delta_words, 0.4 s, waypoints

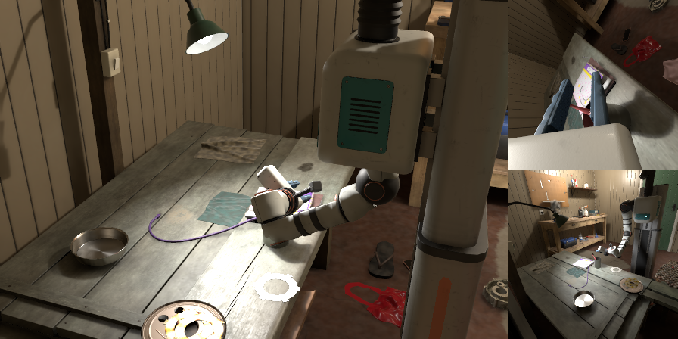R 134 703 1249, 49 34 80, 61 53 -60, 37. Camera 851, 0 45 90, 100 0 0

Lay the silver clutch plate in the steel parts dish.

R right 4 down 38 near 42 tipnear 8 cw 34 tipleft 24
